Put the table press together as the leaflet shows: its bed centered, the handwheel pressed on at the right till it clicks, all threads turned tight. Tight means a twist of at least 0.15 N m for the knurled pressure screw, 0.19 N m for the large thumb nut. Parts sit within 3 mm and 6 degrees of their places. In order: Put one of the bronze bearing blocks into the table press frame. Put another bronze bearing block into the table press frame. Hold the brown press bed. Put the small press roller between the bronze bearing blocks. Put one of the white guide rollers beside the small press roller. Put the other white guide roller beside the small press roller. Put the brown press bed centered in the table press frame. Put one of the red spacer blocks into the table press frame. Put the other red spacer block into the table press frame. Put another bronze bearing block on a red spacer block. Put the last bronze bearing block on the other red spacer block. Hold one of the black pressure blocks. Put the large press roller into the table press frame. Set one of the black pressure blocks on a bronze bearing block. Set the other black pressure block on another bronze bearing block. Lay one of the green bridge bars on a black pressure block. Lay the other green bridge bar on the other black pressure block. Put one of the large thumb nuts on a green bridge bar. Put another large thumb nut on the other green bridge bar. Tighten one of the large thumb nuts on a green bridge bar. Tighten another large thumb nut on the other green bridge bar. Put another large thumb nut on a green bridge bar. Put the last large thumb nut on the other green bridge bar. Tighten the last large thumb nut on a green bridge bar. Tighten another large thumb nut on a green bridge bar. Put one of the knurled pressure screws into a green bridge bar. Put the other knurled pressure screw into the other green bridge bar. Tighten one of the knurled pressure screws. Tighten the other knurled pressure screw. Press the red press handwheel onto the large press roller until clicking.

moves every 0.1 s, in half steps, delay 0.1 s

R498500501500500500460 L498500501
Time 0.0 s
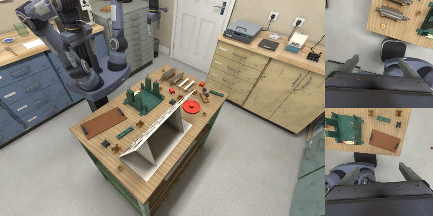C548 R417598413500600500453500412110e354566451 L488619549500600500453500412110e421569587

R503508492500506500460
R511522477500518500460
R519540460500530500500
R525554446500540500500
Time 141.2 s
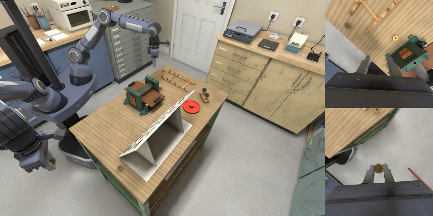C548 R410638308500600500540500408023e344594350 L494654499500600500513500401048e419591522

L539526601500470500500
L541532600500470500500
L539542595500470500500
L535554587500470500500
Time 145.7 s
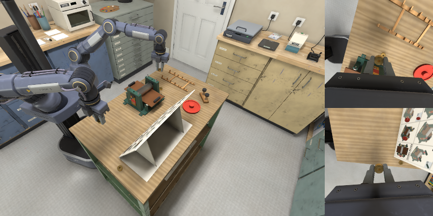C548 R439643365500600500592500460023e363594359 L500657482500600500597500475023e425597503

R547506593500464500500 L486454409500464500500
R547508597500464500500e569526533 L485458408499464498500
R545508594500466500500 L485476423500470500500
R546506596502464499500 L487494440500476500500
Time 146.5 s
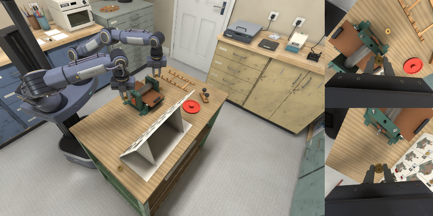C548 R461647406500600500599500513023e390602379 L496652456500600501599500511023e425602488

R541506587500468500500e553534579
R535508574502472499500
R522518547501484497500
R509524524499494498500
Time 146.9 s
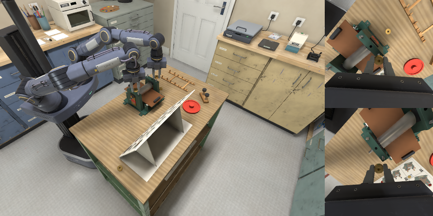C548 R469649423500600500594500535023e399608393 L496652456500600501599500510023e425602488

R502516508500498500500
hold
hold
hold
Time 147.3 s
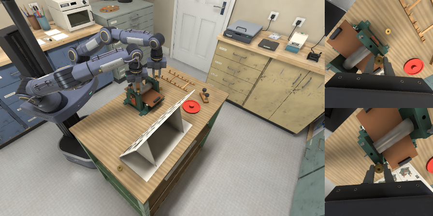C548 R471652425500600500593500536023e400609394 L496652456500600501599500510023e425602488

hold
hold
R496500495
hold
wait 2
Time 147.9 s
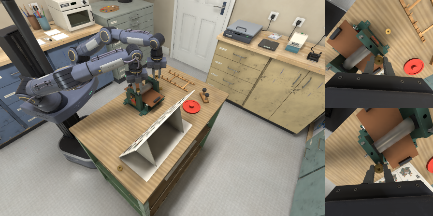C548 R470652424500600500593500536023e400609393 L496652456500600501599500510023e425602488

R496506502 L497506499
R496514502 L495514498497498499500
R496516502 L496516500
R496514500 L496514502500500500500
R497514499 L497516499
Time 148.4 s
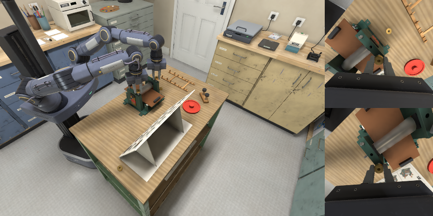C548 R470655424500600500593500536023e400610392 L496655456500600500599500511023e424601489

R497516499 L497518499
hold
L496502500
hold
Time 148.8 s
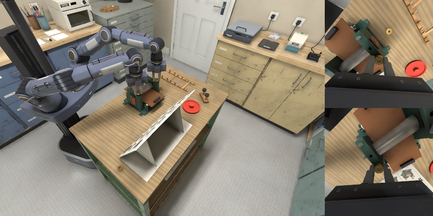C548 R470658424500600500593500536023e400610391 L496658456500600500599500511023e425601489

hold
R497502499500522500500 L497500499500522500500
R497502499500548500500 L497500499500550500500
R497502499498576501500 L497500499500578500500
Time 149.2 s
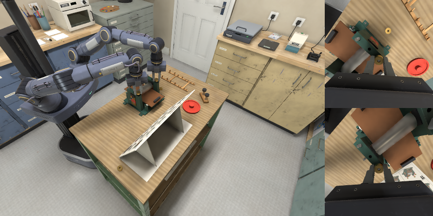C548 R470658424500600500598500520023e399610391 L496658456500600500600500493023e425601490

R496502500498598501500e503500505 L497500499500596500500
R496502500500610500500 L497500499498606501500
R496502500500608500500 L497500499498608501500
R496502500498608501500 L497500499500608500500
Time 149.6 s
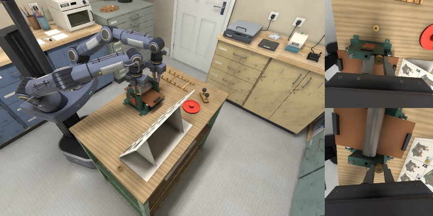C548 R470658424500600500585500447023e399608392 L496658456500600500567500426023e426602491

R496502500501610502500e500498509 L497500499500608500500e510514511
R496502500501610502500 L497500499500608500500
R494502501500610500500 L497500499500608500500
R494502501500610500500e500496504 L497500499498610501500
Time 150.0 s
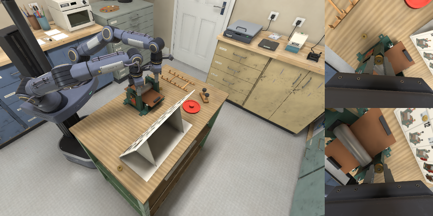C548 R471658424501600500519500402023e398606394 L496658456500600500492500400023e427603494

R494502501501608502500 L497500499498606501500
R494502501501610502500 L496500497500608500500
R494502501501610502500 L496500497500610500500
R495502503501608502500 L496500497498608501500
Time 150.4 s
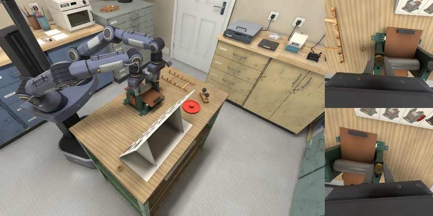C548 R470658424500600500442500418023e397604395 L496658456500600500423500436023e428604495

R495502503501610502500e501500506 L496500497500610500500
R495502503503610501500 L496500497500610500500
R495502503503608501500 L496500497498608501500
R495502503500610500500 L496500497498608501500
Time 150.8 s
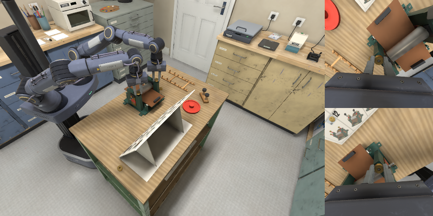C548 R470658424500600500401500486023e397602396 L496658456500600500401500512023e429605496

R495502503500610500500 L496500497500608500500
R496502502501608502500e501500511 L496500497500608500500
R497502504500606500513 L496500497500606500513
R497502504500586500500 L496500497500586500500
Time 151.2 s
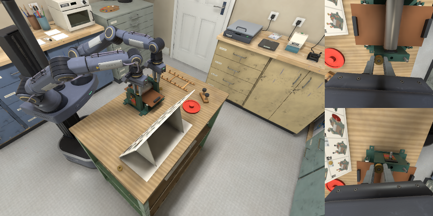C548 R470658424500600500421500561023e396600399 L496658456500600500440500580023e429606497

R497502504502560499500 L495500498500560500500
R496500502500512500500 L495500498501510502500
R497496499500466500500 L495500498501464502500
R497498499500426500500e508514489 L497498499500426500500
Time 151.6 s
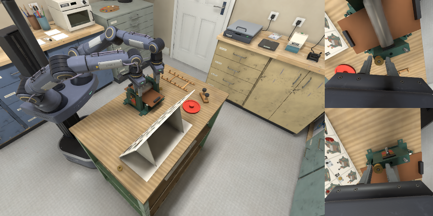C548 R470658424500600500429500571036e396600400 L496658456499600501450499587036e429606497

R497498499502404499500 L498498501499402498500
R497500499500392500500 L498498501500392500500
R497500499500392500500 L496498502500392500500e502506495
R498498501500390500500 L496498500500390500500
